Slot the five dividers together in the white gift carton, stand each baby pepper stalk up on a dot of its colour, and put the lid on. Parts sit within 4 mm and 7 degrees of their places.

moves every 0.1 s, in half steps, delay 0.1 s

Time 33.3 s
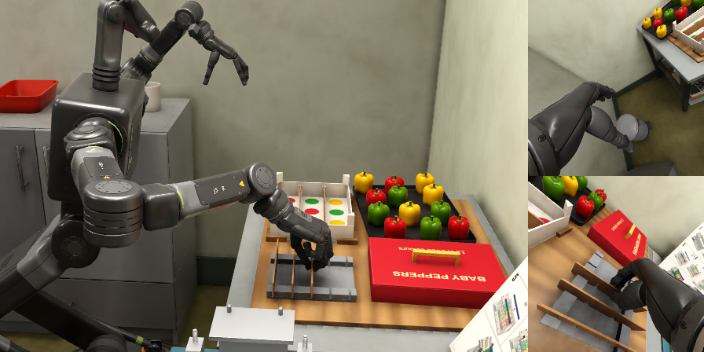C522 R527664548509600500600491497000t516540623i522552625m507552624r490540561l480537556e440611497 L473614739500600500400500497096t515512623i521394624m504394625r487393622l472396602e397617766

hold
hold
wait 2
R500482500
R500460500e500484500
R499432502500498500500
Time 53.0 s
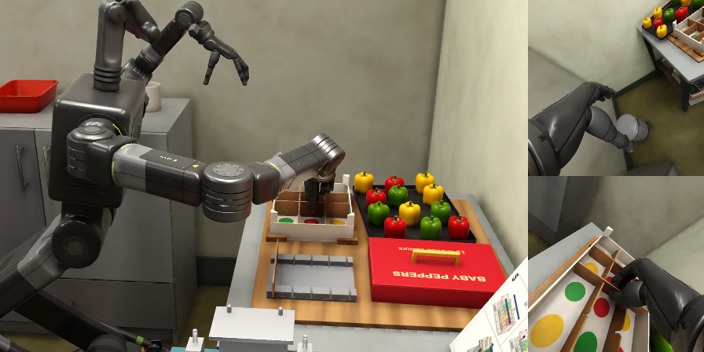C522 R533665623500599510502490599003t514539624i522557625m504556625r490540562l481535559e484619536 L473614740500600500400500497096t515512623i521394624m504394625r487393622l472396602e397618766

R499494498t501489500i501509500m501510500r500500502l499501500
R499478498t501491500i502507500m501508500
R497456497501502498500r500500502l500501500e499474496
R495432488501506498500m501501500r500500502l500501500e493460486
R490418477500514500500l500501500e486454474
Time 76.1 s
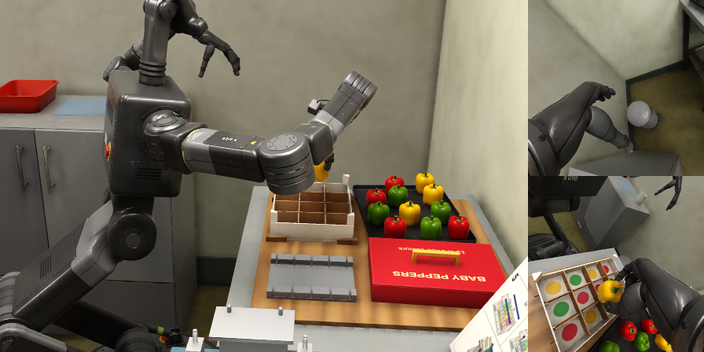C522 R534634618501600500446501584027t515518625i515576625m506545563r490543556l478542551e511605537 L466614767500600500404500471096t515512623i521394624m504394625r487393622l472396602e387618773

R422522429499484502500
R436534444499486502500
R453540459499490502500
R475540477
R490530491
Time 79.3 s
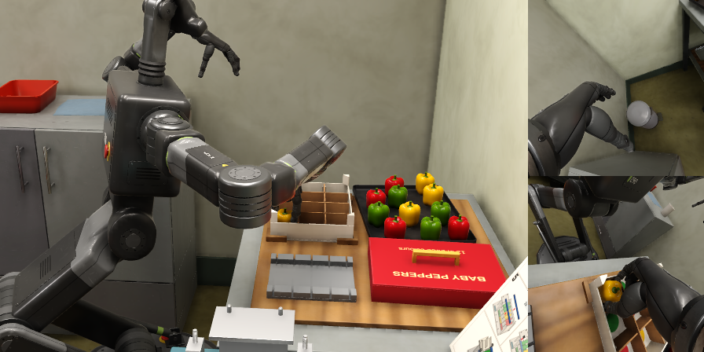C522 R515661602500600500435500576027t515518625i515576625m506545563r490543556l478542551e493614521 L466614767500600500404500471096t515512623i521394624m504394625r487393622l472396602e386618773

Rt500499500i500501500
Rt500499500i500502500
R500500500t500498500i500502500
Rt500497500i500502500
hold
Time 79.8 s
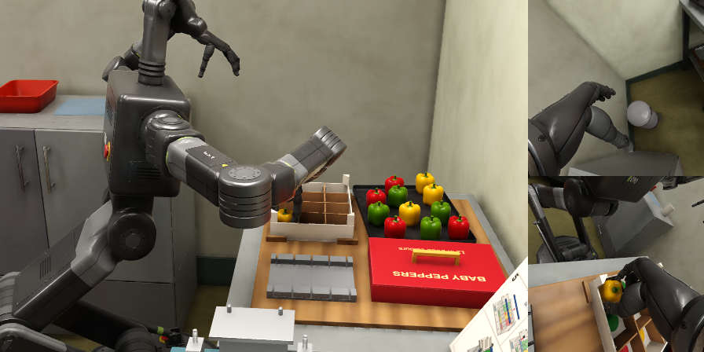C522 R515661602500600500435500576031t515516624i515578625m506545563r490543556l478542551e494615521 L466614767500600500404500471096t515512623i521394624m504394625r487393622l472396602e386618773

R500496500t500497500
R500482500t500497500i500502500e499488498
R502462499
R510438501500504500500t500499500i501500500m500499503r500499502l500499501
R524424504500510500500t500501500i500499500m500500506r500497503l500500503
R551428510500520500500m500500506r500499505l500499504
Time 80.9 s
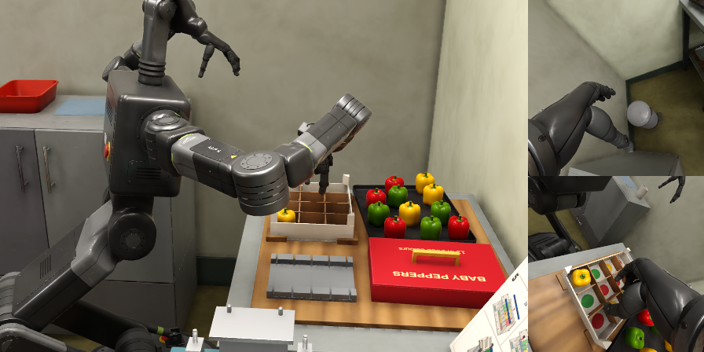C522 R537642606500600500460500591032t515514624i515579625m506543573r490541563l479539558e503610528 L466614767500600500404500471096t515512623i521394624m504394625r487393622l472396602e386618773

R601500519499540498500
R601504519499540498500r500499501l500500501
R597510517501540498500r500499501
R593516516501536498500
R579524513501532498500r500500501
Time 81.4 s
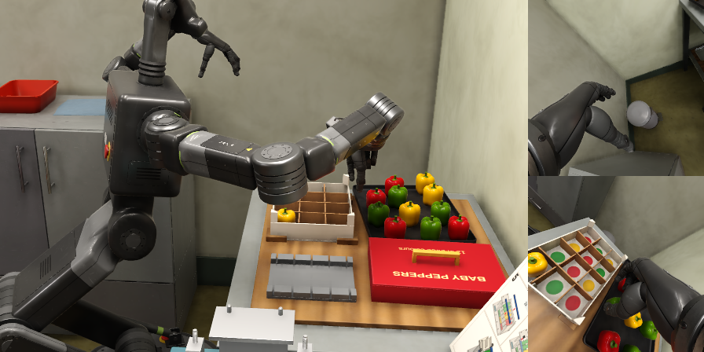C522 R561643610499600500492500600032t515514624i515579625m506544574r490540565l478539560e512609537 L466614767500600500404500471096t515512623i521394624m504394625r487393622l472396602e386618773

R563530511499526498500e520502524
R538532506499516498500e511502513
R516526502501506498500
R502516499
R499506498
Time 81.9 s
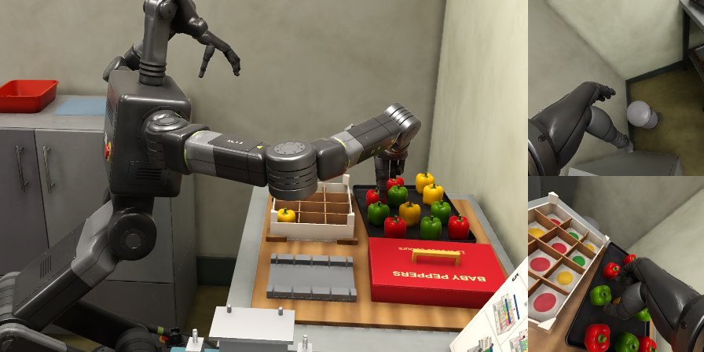C522 R573650613500600500507500600032t515514624i515579625m506544574r490540566l478539560e515609540 L466614767500600500404500471096t515512623i521394624m504394625r487393622l472396602e387618773

hold
hold
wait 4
R498512499
R498526499
R498536499
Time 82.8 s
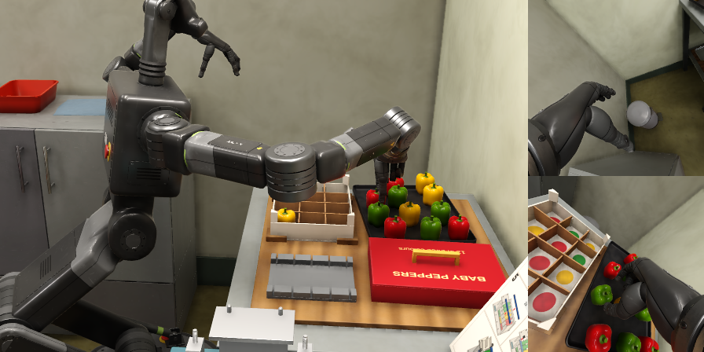C522 R573651613500600500507500600032t515514624i515579625m506544574r490540566l478539560e515610540 L466614767500600500404500471096t515512623i521394624m504394625r487393622l472396602e387618773

R498538499
R498534499
R499528498
hold
R499504498
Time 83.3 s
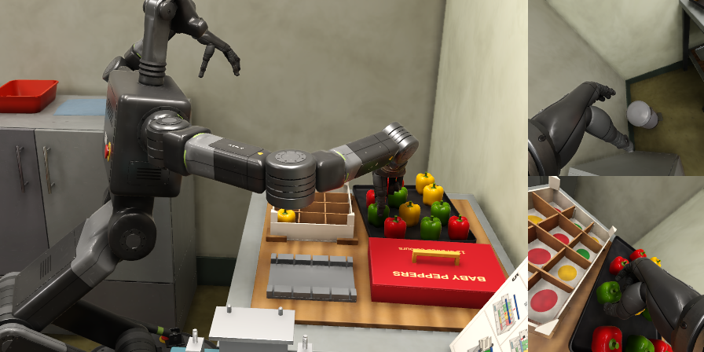C522 R573660613500600500507500600032t515514624i515579625m506544574r490540566l478539560e514614540 L466614767500600500404500471096t515512623i521394624m504394625r487393622l472396602e387618773

hold
hold
R500500500t500505500i500495500
hold
Rt500505500i500495500
Rt500502500i501497500
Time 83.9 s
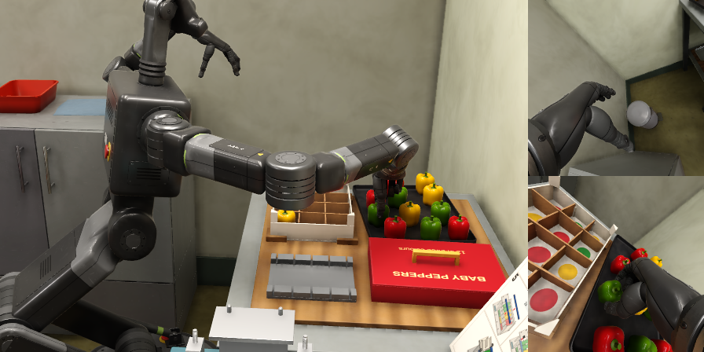C522 R573661613500600500507500600028t515517625i515576626m506544574r490540566l478539560e514614540 L466614767500600500404500471096t515512623i521394624m504394625r487393622l472396602e387618773

Rt500506499i501493499m500500498r500500498l501500498
Rt500508499i501491499m500500497r500500497
Rm500500497l501500497
R498496499t501510499i501491499m500500497r500500497
R498480499m500500497r500500497l501500497
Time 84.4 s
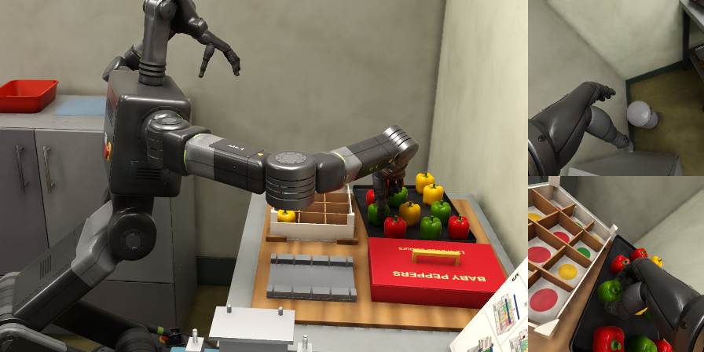C522 R573661613500600500507500600027t515518624i515574626m506544571r490540563l479539557e514614540 L466614767500600500404500471096t515512623i521394624m504394625r487393622l472396602e387618773

R498458499m500500497r500500497
R499426498500502500500e501470502
R493406496500504500500m500500497r500500497l500500498e498462499
R472402490500516500500e482464481
R448414484500528500500e461470459
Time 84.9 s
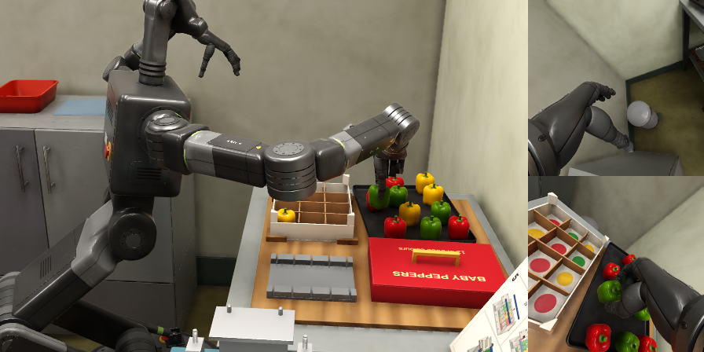C522 R572646612500600500509500600026t515518625i515575626m506544567r491540559l479539554e514609540 L467614767500600500404500471096t515512623i521394624m504394625r487393622l472396602e386618773

R431438480500536500500m500500497r499501498l500501498
R425460478500540500500
R423482477499542502500
R426490476501542502500m500501499r500501499l500501499
R426496476502542501500
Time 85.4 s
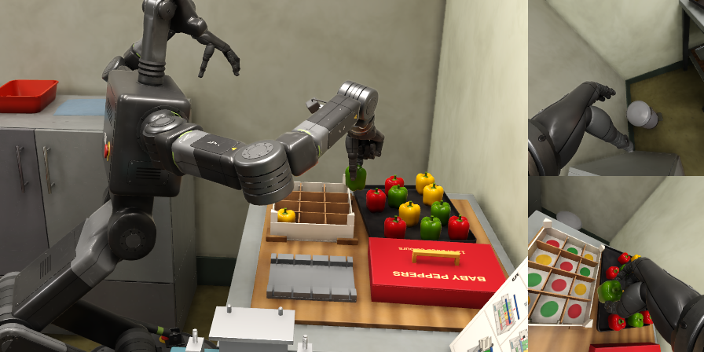C522 R555635608500600499540501592026t515518625i515575626m506544564r490541557l479540552e502605528 L466614767500600500404500471096t515512623i521394624m504394625r487393622l472396602e386618773

R425502478500540500500
R423510477500540500500r500502499l500501500
R427518479499540502500
R439532482499536502500
R452542485499528502500
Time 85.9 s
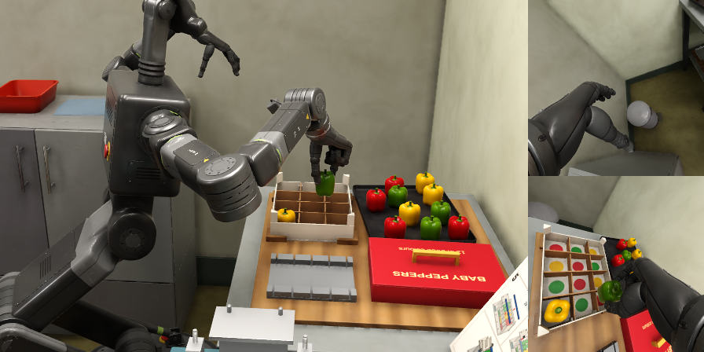C522 R535638602501600500571500570027t515518625i515575626m506545563r490543556l478542551e485610517 L466614767500600500404500471096t515512623i521394624m504394625r487393622l472396602e386618773

R472544490
R488534497501506502500
R498518499
R500506500500500500500
hold
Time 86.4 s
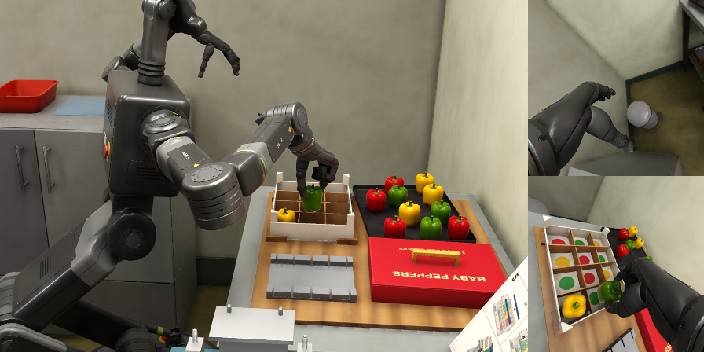C522 R531645601500600500576500565027t515518625i515575626m506545563r490543556l478542551e480611515 L466614767500600500404500471096t515512623i521394624m504394625r487393622l472396602e386618773

hold
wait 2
R504500501
R506500502
hold
R502500499
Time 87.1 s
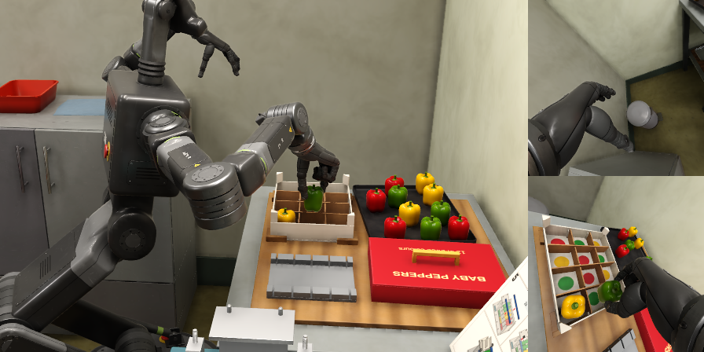C522 R532645601500600500576500565027t515518625i515575626m506545563r490543556l478542551e481611515 L466614767500600500404500471096t515512623i521394624m504394625r487393622l472396602e386618773

hold
hold
R499514498
R497528495t502509498i500491498
R497540497
R499542498
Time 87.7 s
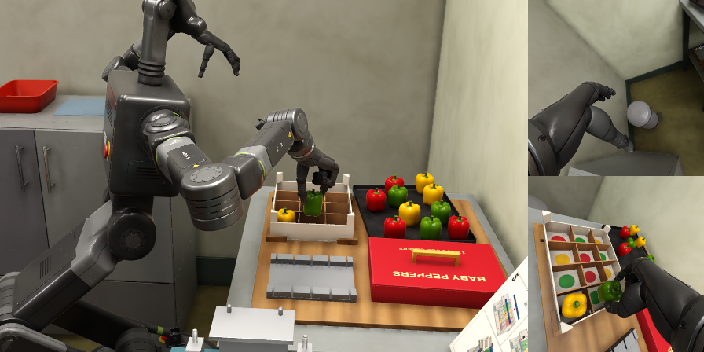C522 R531650600500600500576500565026t516518624i515574625m506545563r490543556l478542551e479612514 L466614767500600500404500471096t515512623i521394624m504394625r487393622l472396602e386618773

R500544500
R502542501
R500538500
R500528500
R500516500
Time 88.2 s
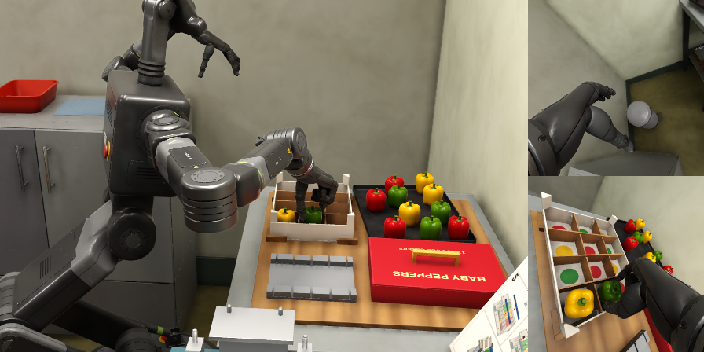C522 R531660600500600500576500565026t517518624i514574625m506545563r490543556l478542551e478613514 L466614767500600500404500471096t515512623i521394624m504394625r487393622l472396602e386618773

hold
Rt499509499
hold
hold
R501500498t501505500i501496500
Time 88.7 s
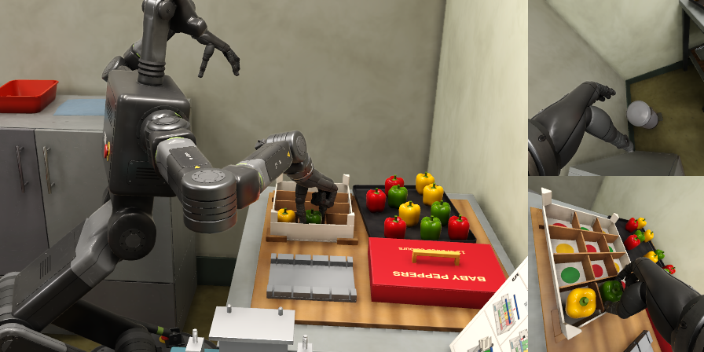C522 R531661600500600500576500565027t515518624i514574625m506545563r490543556l478542551e478613514 L466614767500600500404500471096t515512623i521394624m504394625r487393622l472396602e386618773

Rt501500500i500501500
Rt501499500
R502500501t501498500i500501500
Rt500498500i500501500
Rt500498500i500502500
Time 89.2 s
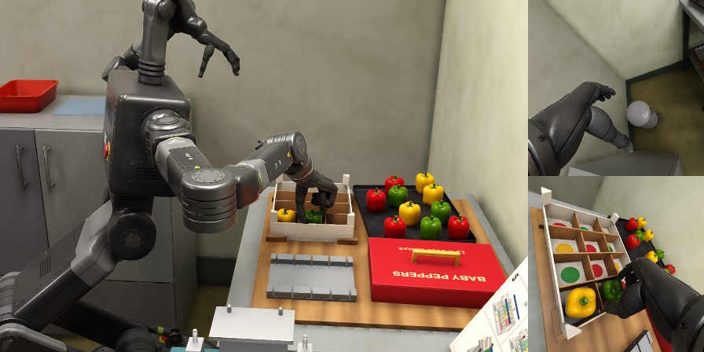C522 R531661600500600500576500565030t517516624i514577625m506545563r490543556l478542551e478613514 L466614767500600500404500471096t515512623i521394624m504394625r487393622l472396602e386618773

Rt500498500
R501496498
R501482498t500497500
R502462501
R509436506t499499500m500499502r500499502l500499501
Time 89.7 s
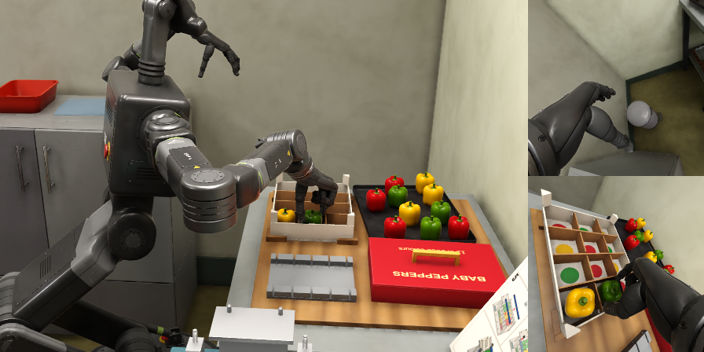C522 R531658600500600500576500565033t517514624i514578625m506545563r490543556l478542551e478613514 L466614767500600500404500471096t515512623i521394624m504394625r487393622l472396602e386618773

R521422516500496500500t499501500m500499506r500498504l501498503
R547428535500490500500m500498507r500499503l501497504
R570446554500486500500t499501500m500499507r500499506l501499505e590470545
R590468567500484500500m500500505r500499505e598464559
R593482570500482500500m500501504r500500504l500500503
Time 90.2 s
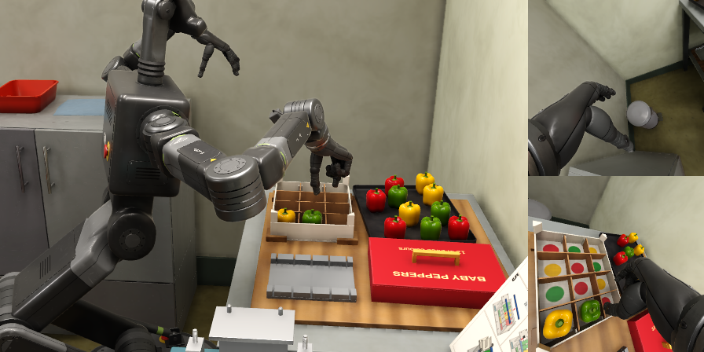C522 R544643610500600500570500571031t515515624i514578625m506543572r490541563l479540557e495607522 L466614767500600500404500471096t515512623i521394624m504394625r487393622l472396602e386618773

R593494570500482500500r500500502
R591500570500482500500i501501500r500500502l500500502
R592508568501482498500
R586516566502482499500e565496575
R572524554502486499500r500500501
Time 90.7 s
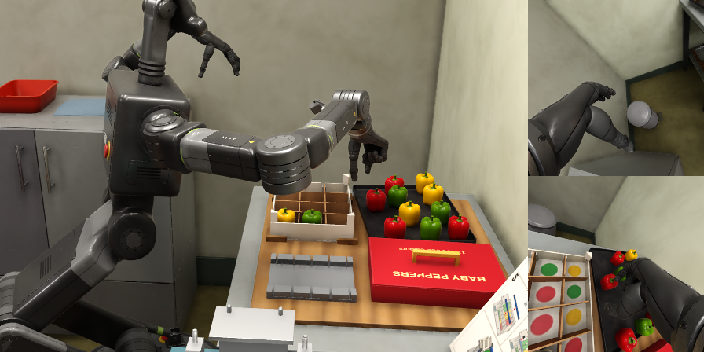C522 R567643627499600500558501582032t515515624i515579625m506544574r490541565l478540559e514604541 L466614767500600500404500471096t515512623i521394624m504394625r487393622l472396602e386618773

R556532540501490498500
R534532521501494498500
R514528508
R502516501
hold
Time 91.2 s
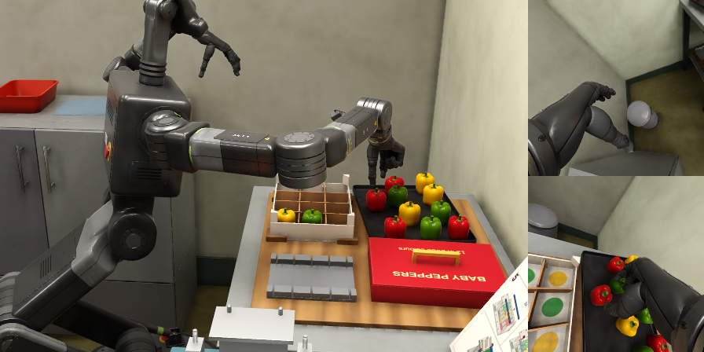C522 R575650633500600500553500584032t515515624i515579625m506544574r490540566l478540559e520607548 L466614767500600500404500471096t515512623i521394624m504394625r487393622l472396602e387618773

hold
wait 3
R497498497
hold
hold
hold
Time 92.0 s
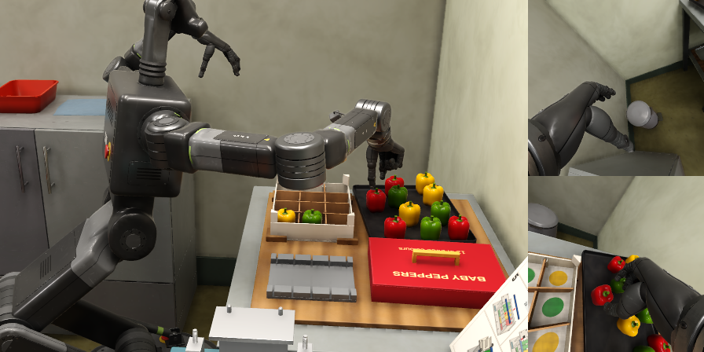C522 R574651633500600500554500584032t515515624i515579625m506544574r490540566l478540559e519607547 L466614767500600500404500471096t515512623i521394624m504394625r487393622l472396602e387618773

R499512498
R501526498
R501538498
R500536500
R498534499
R498526499
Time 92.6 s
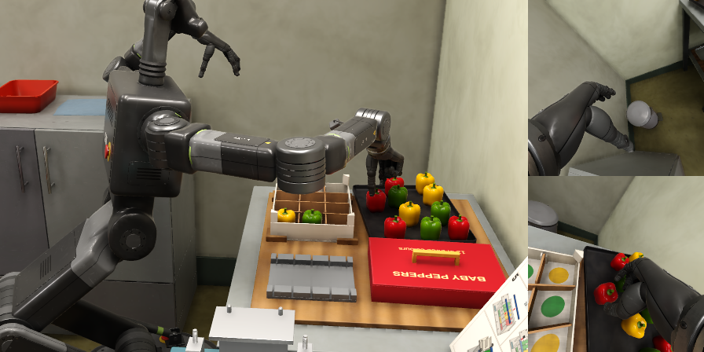C522 R575658633500600500554500584032t515515624i515579625m506544574r490540566l478540559e520610547 L466614767500600500404500471096t515512623i521394624m504394625r487393622l472396602e387618773

R499514498
R499504498
hold
hold
R499500498t500505500i500495500
hold
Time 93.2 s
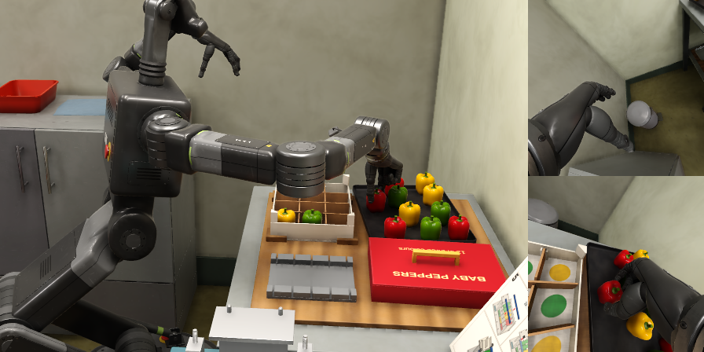C522 R574661633500600500554500584032t515515624i515579625m506544574r490540566l478540559e520611547 L466614767500600500404500471096t515512623i521394624m504394625r487393622l472396602e387618773

Rt500505500
Rt500501500i500498500
Rt500505499i500494499m500500498r500500498l500500499
Rt500508499i500491499m500500497r500500497l501500497
Ri501492499m500500497
R500496500t500509499i501491499m500500497r500500497
R500482500m500500497r500500497l500500498
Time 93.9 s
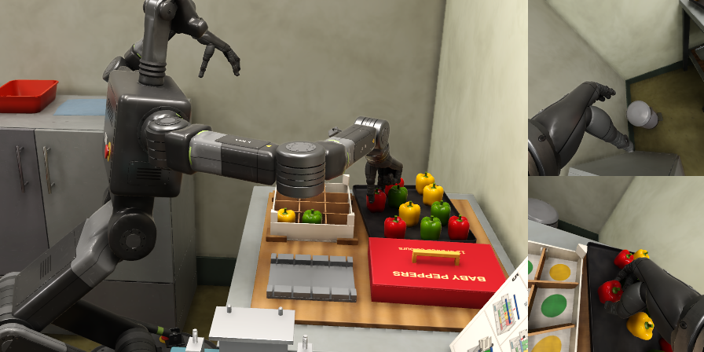C522 R574661633500600500554500584026t515518624i515575625m506544571r490540563l479540557e520611547 L466614767500600500404500471096t515512623i521394624m504394625r487393622l472396602e387618773

R500460500m500500497l500500498e499480502
R499432498m500500497r500500497l500500498e499470502
R493414494t501509499m500500497r500500497l500501498e496464499
R483404479500504500500e486464484
R469406461500510500500m500500497r500501497l500501498
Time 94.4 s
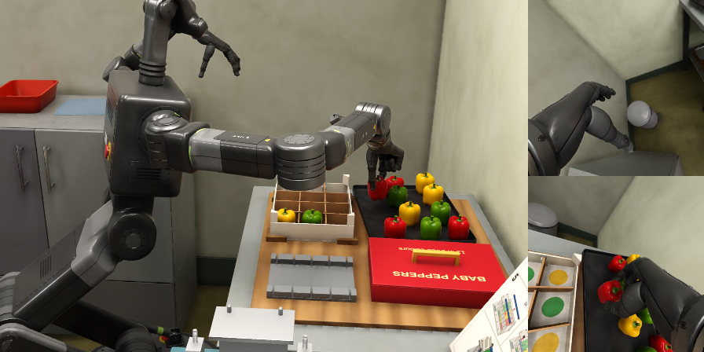C522 R574647633500600500554500584026t515519624i515575625m506544566r491540559l479540554e519604546 L466614767500600500404500471096t515512623i521394624m504394625r487393622l472396602e386618773

R451430437500516500500
R436454421500520500500
R431478411499522502500m500501498r499501499l500501499
R429494409499522502500
R431508411499520502500
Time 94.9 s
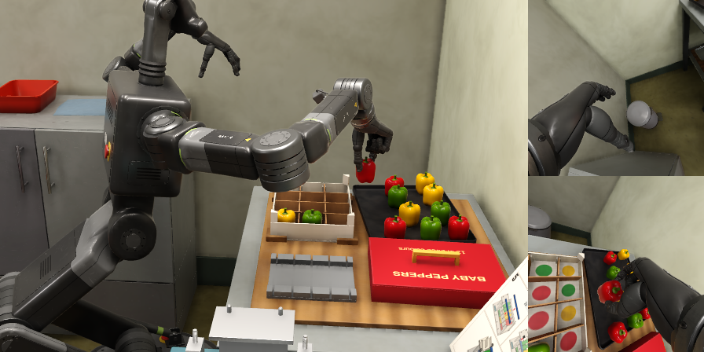C522 R560635616500600500566500575026t515519624i515575625m506545563r490542557l478541552e504604530 L466614767500600500404500471096t515512623i521394624m504394625r487393622l472396602e387618773

R435522418500520500500r500502499
R449536435500516500500
R464544455499510502500
R481542476
R494532492499502502500
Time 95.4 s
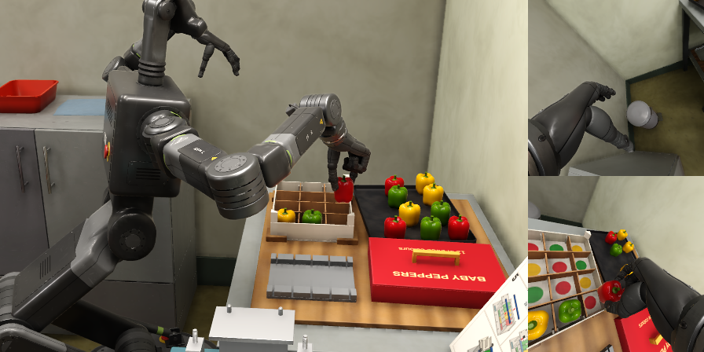C522 R548641600501600500575499566026t515519624i515575625m506545562r490543556l478542551e489609519 L466614767500600500404500471096t515512623i521394624m504394625r487393622l472396602e387618773

R500518500
hold
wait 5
R502500501
hold
hold
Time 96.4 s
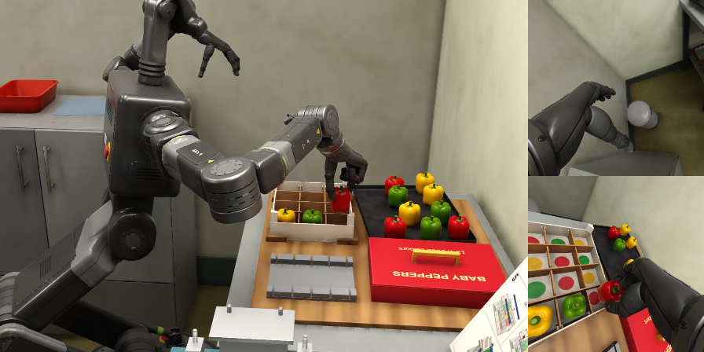C522 R547645600500600500576500565026t515519624i515575625m506545562r490543556l478542551e488610518 L466614767500600500404500471096t515512623i521394624m504394625r487393622l472396602e387618773

hold
R496512499
R495526497
R495540497
R499544498
R500546500
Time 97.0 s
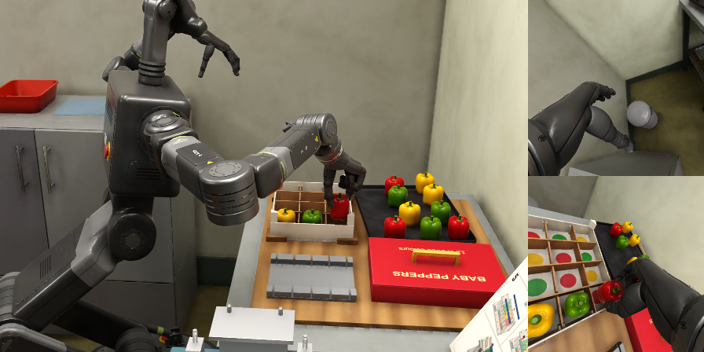C522 R546652599500600500576500565026t515519624i515575625m506545562r490543556l478542551e487611517 L466614767500600500404500471096t515512623i521394624m504394625r487393622l472396602e387618773

R500544500
R500536500
R498528499
R500514500
hold
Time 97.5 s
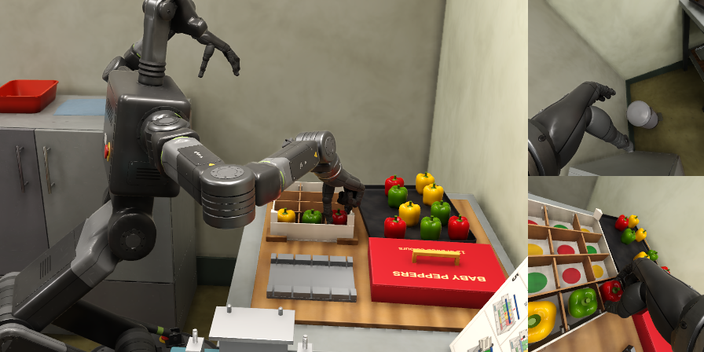C522 R546661599500600500576500565026t515519624i515575625m506545562r490543556l478542551e486613517 L466614767500600500404500471096t515512623i521394624m504394625r487393622l472396602e387618773

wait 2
R501500498t500504499i500496499
R501502498t499500500i500499500
Rt500499500i500501500
R500500500t500498500i500502500
Rt500498500i500502500
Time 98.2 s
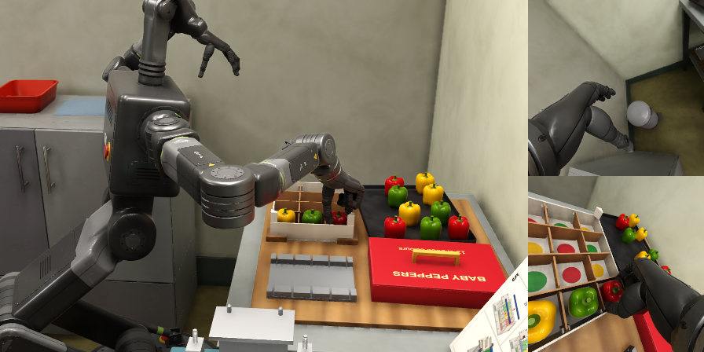C522 R546661599500600500576500565028t515518624i515577625m506545562r490543556l478542551e486613517 L466614767500600500404500471096t515512623i521394624m504394625r487393622l472396602e387618773

Rt500497500i500502500
hold
R500496500
R500482500t500496500
R502460501t501496500
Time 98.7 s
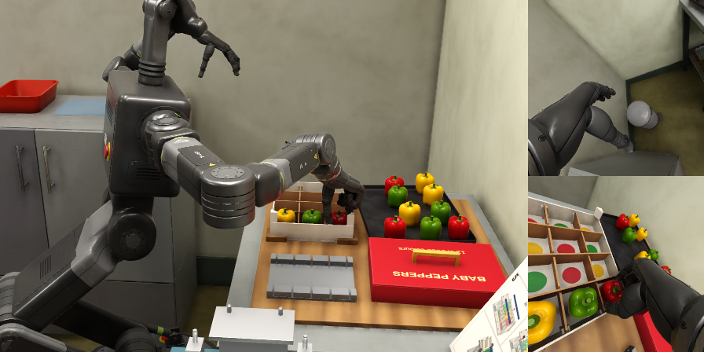C522 R546661599500600500576500565030t515517624i515578625m506545562r490543556l478542551e486613517 L466614767500600500404500471096t515512623i521394624m504394625r487393622l472396602e387618773

R509434506501504498500m500499502r500499501l500499501
R518420517500510500500t500501500m500499506r500499502l500500503e531478515
R542428538500522500500m500498507r500498506l500499504e559466534
R562448556500534500500m500499507r500499504l501497504
R573470567500540500500m500500506r500498506l501498505
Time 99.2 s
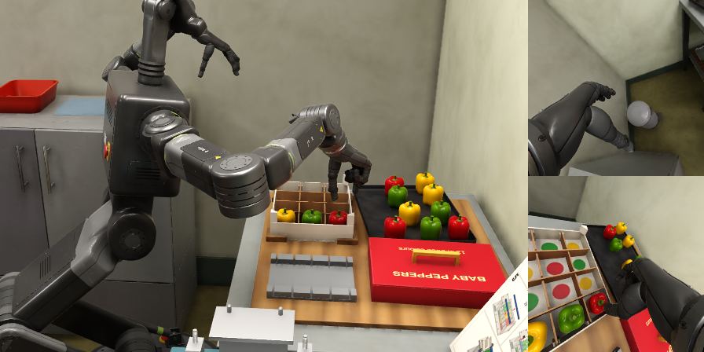C522 R554644606500600500584500554031t515515624i515579625m506543570r490541560l478540555e496607523 L466614767500600500404500471096t515512623i521394624m504394625r487393622l472396602e386618773

R575482570500540500500r500499505 L502500501
R575490570500540500500
R573496569498540499500m500500501l500500502e577474591
R573500567499542498500r500500501e569472597
R571502567501540498500
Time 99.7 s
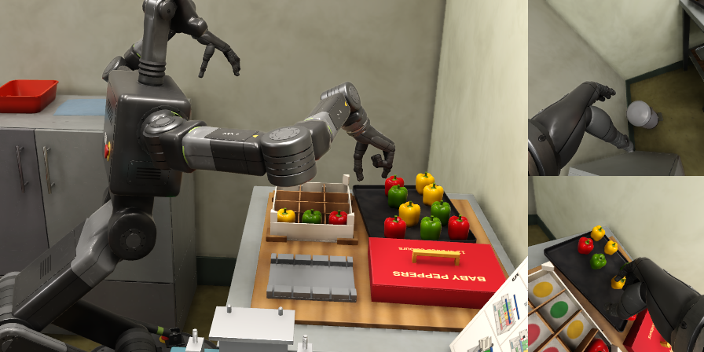C522 R572642623499600499597501522031t515515624i515579625m506543574r490540565l478539560e517600545 L466614767500600500404500471096t515512623i521394624m504394625r487393622l472396602e386618773

R569506566501540498500
R568514564501538498500
R560522555501534498500
R547530541501526498500
R527532524500516500500
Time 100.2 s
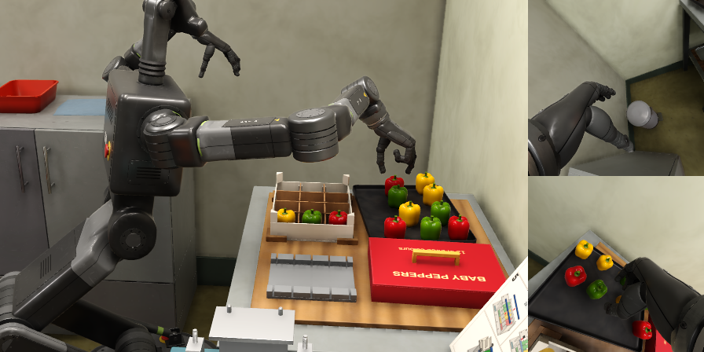C522 R588647638500600500600500492031t515515624i515579625m506543574r490540566l478539560e528600568 L467615767500600500404500471096t515512623i521394624m504394625r487393622l472396602e386618773

R512526507
R502514499501502498500
R499504498
hold
hold
